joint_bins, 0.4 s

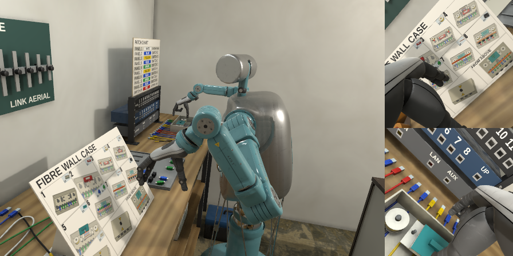R joints 110 90 -99 87 95 -51 -7, 512 -561 91, 3 0 -100, 100 6 3, 56, tips 15 -2 124, 15 94 126, 6 44 74. L joints -25 55 92 120 89 -107 -5, 271 541 199, 0 0 -100, -100 0 0, 96, tips 15 12 123, 21 -106 124, 4 -106 125. Torso joints 212. Base. Camera 79 1179 574, 18 -94 -30, -97 -22 8

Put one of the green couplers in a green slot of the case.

122 131 139 197 77 118 211 109 128 133 128 128 124 128 128 128 128 128 128 128 128 128 128 128 255 128 128 128 128 128 128 128 128 128 128 128 128 128
